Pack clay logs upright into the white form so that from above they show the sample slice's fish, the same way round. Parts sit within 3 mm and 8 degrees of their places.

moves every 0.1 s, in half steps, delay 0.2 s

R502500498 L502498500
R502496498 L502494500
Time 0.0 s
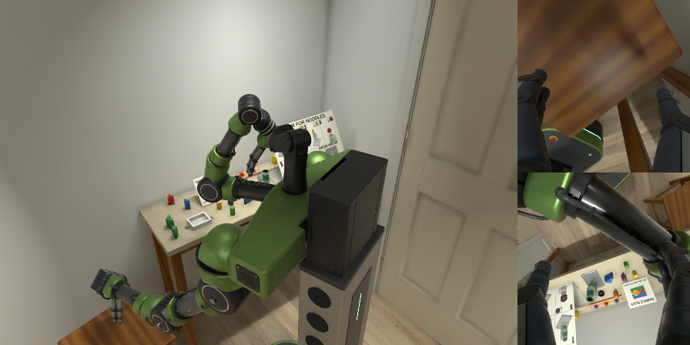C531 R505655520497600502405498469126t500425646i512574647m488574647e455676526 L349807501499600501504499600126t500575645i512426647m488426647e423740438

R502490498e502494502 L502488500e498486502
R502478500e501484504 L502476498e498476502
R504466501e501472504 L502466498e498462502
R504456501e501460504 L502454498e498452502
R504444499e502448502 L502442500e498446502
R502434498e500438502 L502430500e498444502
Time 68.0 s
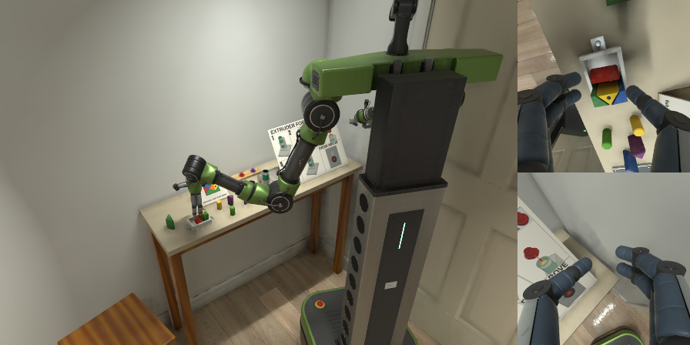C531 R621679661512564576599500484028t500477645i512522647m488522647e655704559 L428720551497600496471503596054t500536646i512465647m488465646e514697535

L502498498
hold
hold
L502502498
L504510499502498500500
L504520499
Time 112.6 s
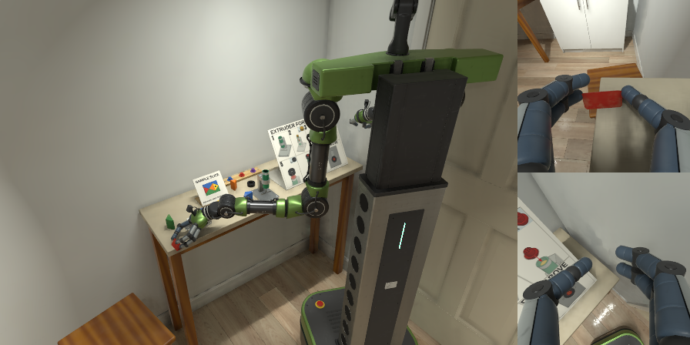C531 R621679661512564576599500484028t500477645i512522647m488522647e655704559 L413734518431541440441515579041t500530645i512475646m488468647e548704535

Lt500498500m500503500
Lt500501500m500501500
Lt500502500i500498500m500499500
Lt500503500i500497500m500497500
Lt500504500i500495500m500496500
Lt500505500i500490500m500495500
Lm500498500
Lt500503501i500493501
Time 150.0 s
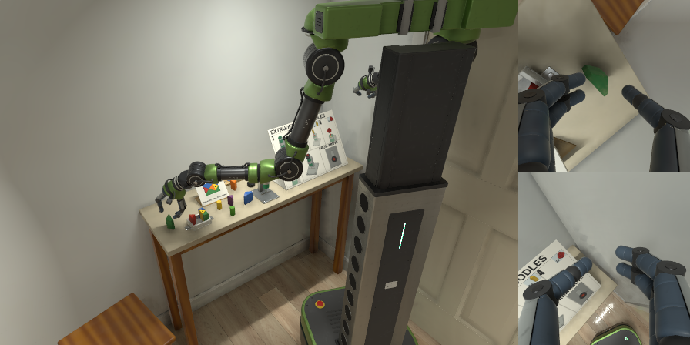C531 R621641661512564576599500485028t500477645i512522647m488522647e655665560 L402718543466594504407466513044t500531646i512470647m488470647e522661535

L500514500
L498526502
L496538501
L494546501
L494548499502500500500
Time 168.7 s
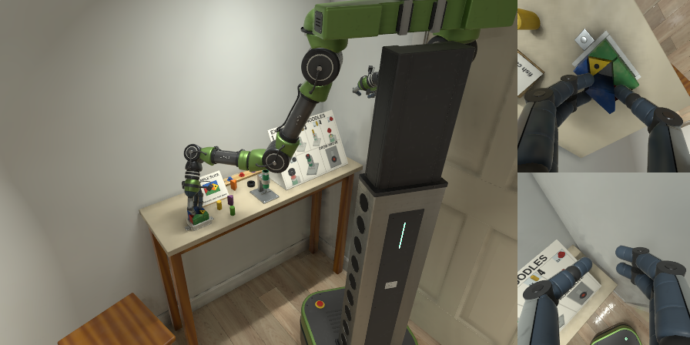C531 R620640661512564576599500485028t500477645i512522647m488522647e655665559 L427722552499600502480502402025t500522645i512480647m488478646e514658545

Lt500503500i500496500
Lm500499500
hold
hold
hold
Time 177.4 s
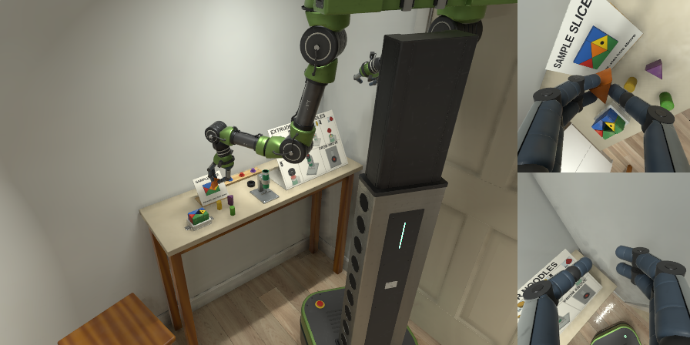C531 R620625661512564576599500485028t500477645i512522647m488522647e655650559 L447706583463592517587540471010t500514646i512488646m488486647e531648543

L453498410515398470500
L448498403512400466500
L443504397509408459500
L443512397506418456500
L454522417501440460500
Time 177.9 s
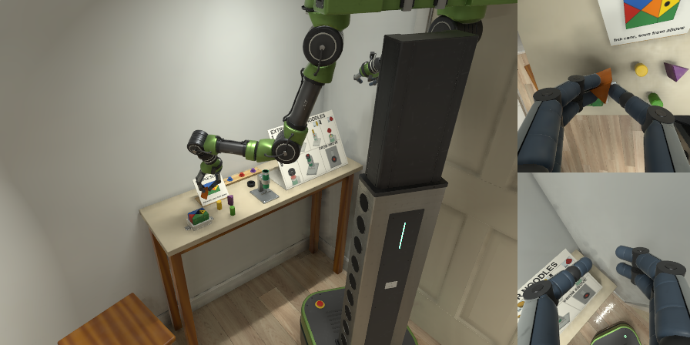C531 R620625661512564576599500485028t500477645i512522647m488522647e655650559 L437707566474597504589522540010t500514646i512488646m488486647e522646541

L470524442500462465500
L485518469500480478500
hold
hold
hold
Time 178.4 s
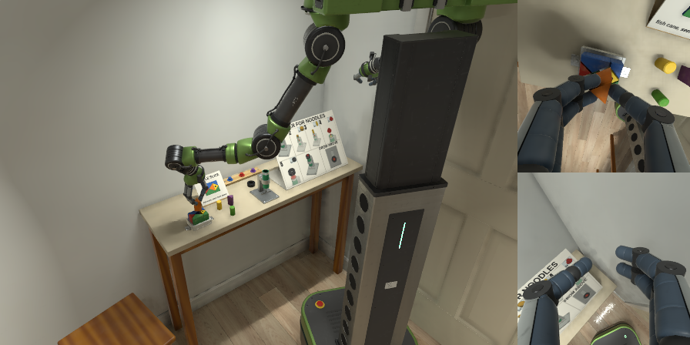C531 R620625661512564576599500485028t500477645i512522647m488522647e655650559 L430711553498600501573501568010t500514646i512488646m488486647e504638537

hold
hold
L502504498498502500500
L502508498496506497500
L504514499
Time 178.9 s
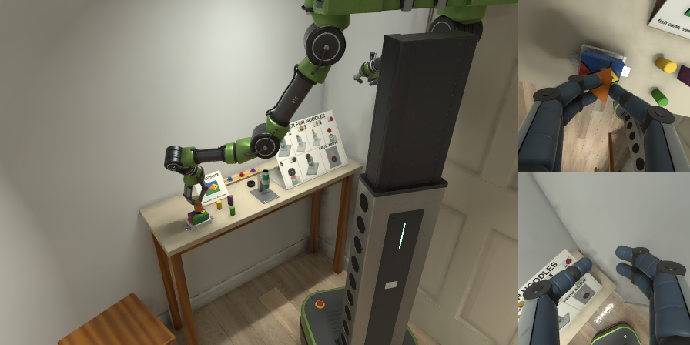C531 R620625661512564576599500485028t500477645i512522647m488522647e655650559 L430711553499600500572501569010t500514646i512488646m488486647e502638537

L502520498
L502528498
L502536498
L504538499
L504536499
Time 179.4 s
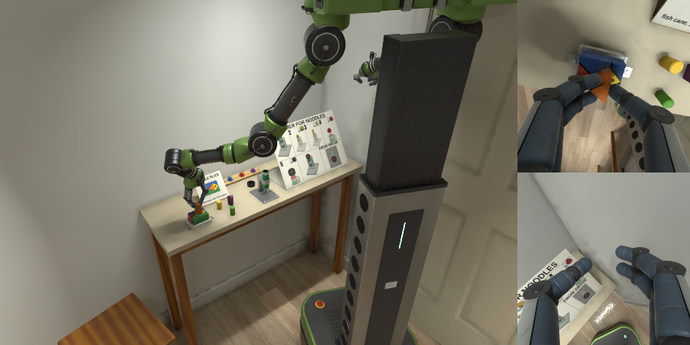C531 R620625661512564576599500485028t500477645i512522647m488522647e655650559 L430715553500600499574501567010t500514646i512488646m488486647e500636537

L502528498
L502520498
hold
L502504498
hold
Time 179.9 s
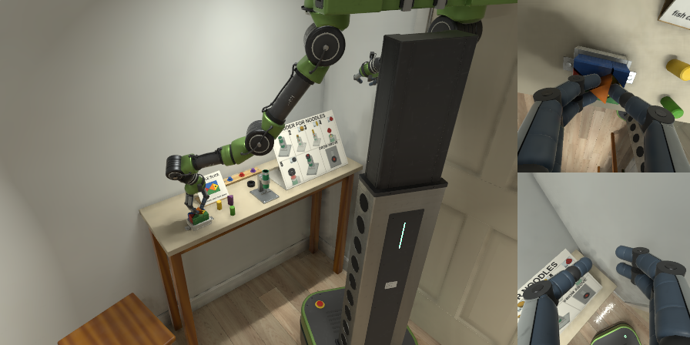C531 R620625661512564576599500485028t500477645i512522647m488522647e655650559 L430722553500600499574501567010t500514646i512488646m488486647e498635537

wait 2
Lt500498499i500502499m500503499
Lt500499500i500501500m500501500
Lt500502500i500498500m500498500
Lt500503500i500497500m500497500
Lt500504500i500495500m500496500
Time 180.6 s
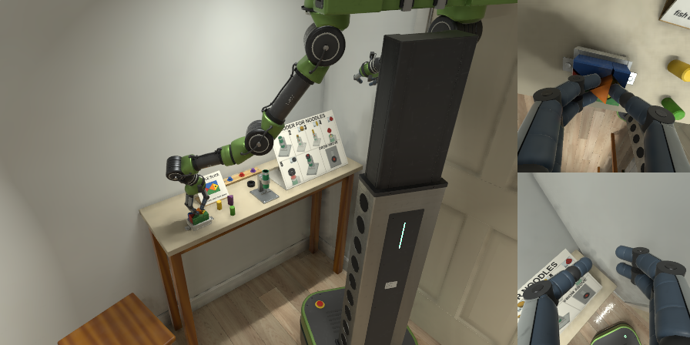C531 R620625661512564576599500485028t500477645i512522647m488522647e655650559 L430722553500600499574501567011t500514646i512488646m488485647e497635537

Lt500508500i500491500m500492500
Lt500512500i500487500m500489500
hold
hold
hold
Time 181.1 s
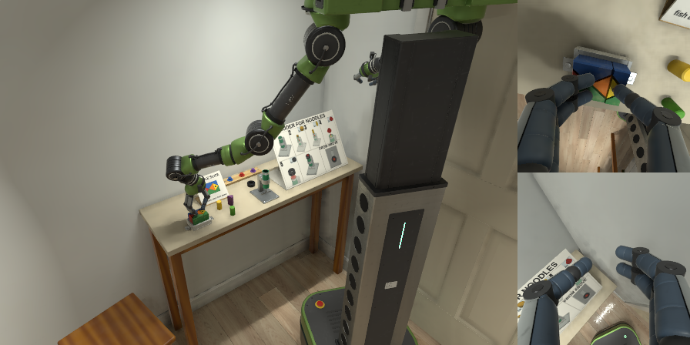C531 R620625661512564576599500485028t500477645i512522647m488522647e655650559 L430722552500600499574501567027t500523646i512479647m488477647e497635537

hold
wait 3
L502492498
L502484498
L504470499500500502500
L507456497501500506500
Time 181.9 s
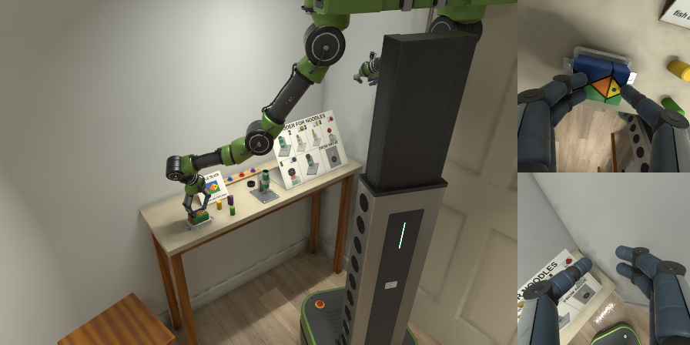C531 R620625661512564576599500485028t500477645i512522647m488522647e655650559 L430722552500600499574501567040t500529646i512472647m488472647e497635537

L513440498501498518500
L519428495502498535500
L529422495502498549500
L540420493502498555500
L546430494501500551500
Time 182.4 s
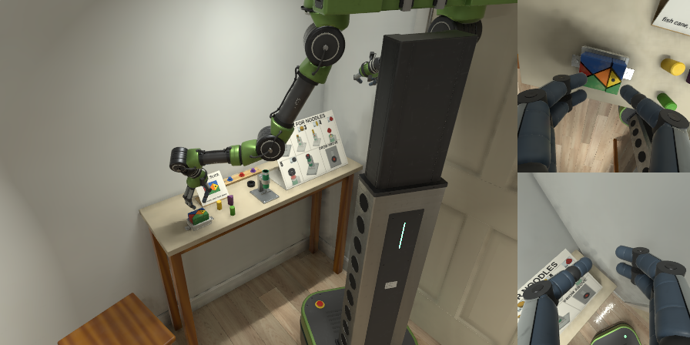C531 R620625661512564576599500485028t500477645i512522647m488522647e655650559 L431712552489599499573509568040t500529646i512472647m488472647e507640537

L546450492501500541500
L538470494501502529500
hold
hold
hold
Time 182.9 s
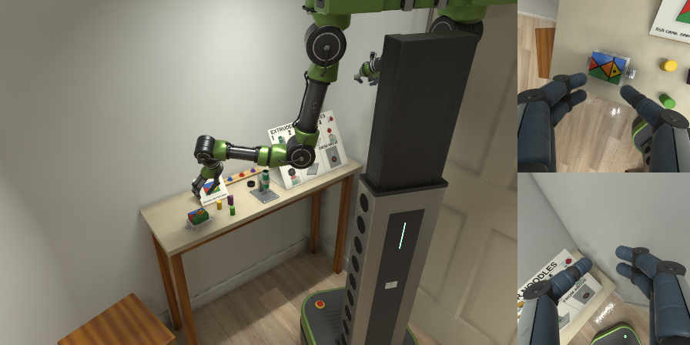C531 R621625661512564576599500485028t500477645i512522647m488522647e655650560 L438701551461592500568529568040t500529646i512472647m488472647e533649535

hold
L503498496
hold
hold
hold
hold
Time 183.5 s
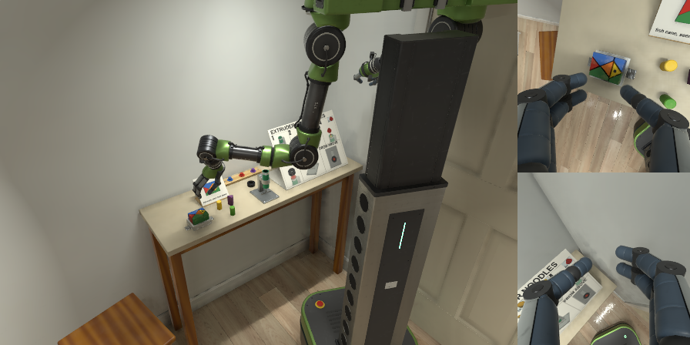C531 R620625661512564576599500485028t500477645i512522647m488522647e655650560 L439701551459591501567530568040t500529646i512472647m488472647e536649535

hold
hold
hold
hold
hold
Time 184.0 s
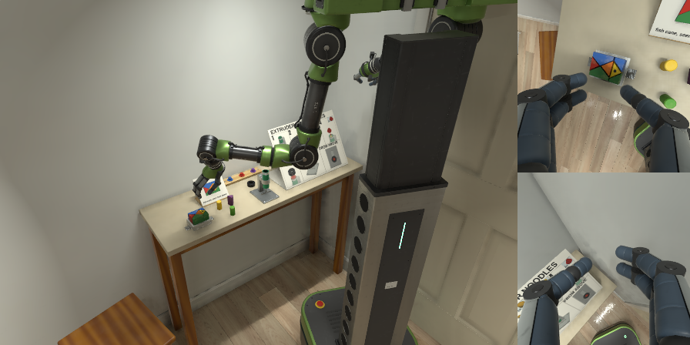C531 R620625661512564576599500485028t500477645i512522647m488522647e655650560 L439701551459591500567530568040t500529646i512472647m488472647e536649535

hold
hold
hold
hold
hold
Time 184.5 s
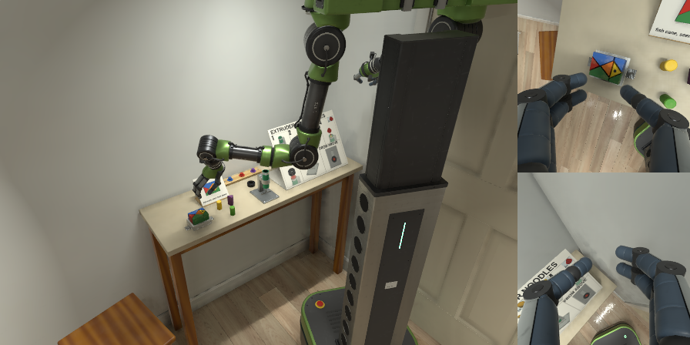C531 R620625661512564576599500485028t500477645i512522647m488522647e655650560 L439701551459591500567530568040t500529646i512472647m488472647e536649535

done
